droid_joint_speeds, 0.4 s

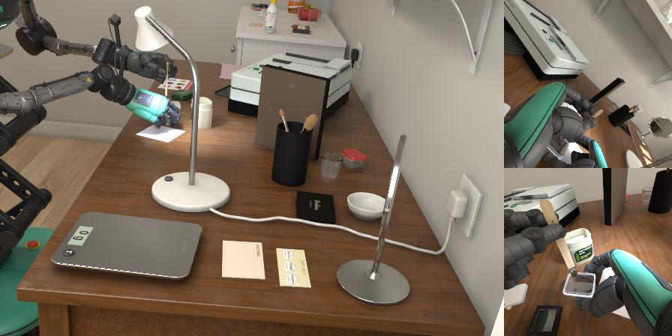R joints 33 28 -59 106 -2 -48 104, 509 47 19, 21 68 -71, 96 -28 2, 32, tips 15 21 124, 24 67 125, 7 68 125, -10 43 56, -22 42 51. L joints 1 33 -27 122 -28 -22 139, 504 65 140, 53 -84 -12, -85 -53 1, 0, tips 15 -42 124, 23 -54 125, 6 -54 125, -11 -43 56, -22 -42 51. Torso joints 220. Base. Camera 737 -1382 529, 1 91 -41, 100 3 9

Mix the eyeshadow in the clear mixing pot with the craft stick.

[0.00, 0.00, 0.00, 0.00, 0.00, 0.00, 0.00, 0.82, 0.000, 0.000, 0.000, 0.000, 0.000, 0.000, 0.000, 0.000, 0.000, 0.000, 0.000, 0.000, 0.000, 0.000, 0.000, -0.07, -0.35, 0.01, -0.30, -0.26, 0.25, -0.05, 1.00, 0.000, 0.000, 0.000, 0.000, 0.000, 0.000, 0.000, 0.000, 0.000, 0.000, 0.000, 0.000, 0.000, 0.000, 0.000, 0.000, 0.000, 0.000, 0.000]
